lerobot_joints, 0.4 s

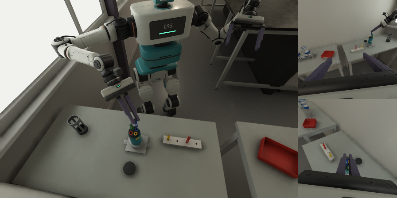R joints 81 78 -76 120 -110 53 29, 549 -295 1004, 69 24 -68, 32 -95 0, 11. L joints -13 47 65 134 -72 89 -14, 352 331 1113, 70 -57 -42, -62 -78 2, 128. Torso joints 336. Base. Camera 842 -303 1487, -61 15 -78, 29 96 -4
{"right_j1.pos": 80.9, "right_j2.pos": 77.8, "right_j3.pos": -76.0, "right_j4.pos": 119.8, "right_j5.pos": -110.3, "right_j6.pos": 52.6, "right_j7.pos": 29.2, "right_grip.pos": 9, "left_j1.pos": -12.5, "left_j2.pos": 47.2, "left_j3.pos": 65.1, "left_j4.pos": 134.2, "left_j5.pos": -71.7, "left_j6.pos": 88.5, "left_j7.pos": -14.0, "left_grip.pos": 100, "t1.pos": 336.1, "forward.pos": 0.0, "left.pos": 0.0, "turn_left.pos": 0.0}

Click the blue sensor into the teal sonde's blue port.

{"right_j1.pos": 80.5, "right_j2.pos": 77.7, "right_j3.pos": -76.2, "right_j4.pos": 119.7, "right_j5.pos": -110.8, "right_j6.pos": 52.2, "right_j7.pos": 29.5, "right_grip.pos": 0, "left_j1.pos": -12.6, "left_j2.pos": 47.2, "left_j3.pos": 65.1, "left_j4.pos": 134.2, "left_j5.pos": -71.8, "left_j6.pos": 88.5, "left_j7.pos": -13.9, "left_grip.pos": 100, "t1.pos": 336.1, "forward.pos": 0.0, "left.pos": -0.1, "turn_left.pos": 0.0}
